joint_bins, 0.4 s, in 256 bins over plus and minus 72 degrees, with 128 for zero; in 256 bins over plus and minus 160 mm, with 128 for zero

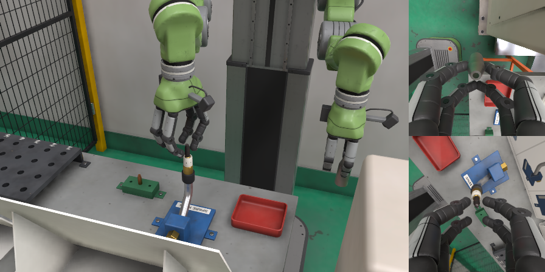R joints -17 7 67 43 111 158 158, 542 -56 189, 0 0 -100, 87 -49 0, 17, tips 18 -16 147, 18 17 147, -18 17 146, -18 -17 146. L joints 8 -35 83 64 120 148 -67, 429 246 126, 0 0 -100, 100 0 0, 19, tips 17 16 145, 18 -19 145, -18 -4 145, -18 5 145. Torso joints 812. Base. Camera 1146 204 627, -80 -28 -54, -33 95 -1

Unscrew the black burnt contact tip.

128 128 128 128 128 128 128 18 128 131 129 128 131 130 128 127 129 128 129 129 128 128 128 128 128 128 128 8 128 128 128 128 128 128 128 128 128 128 128 128 128 128 128 128
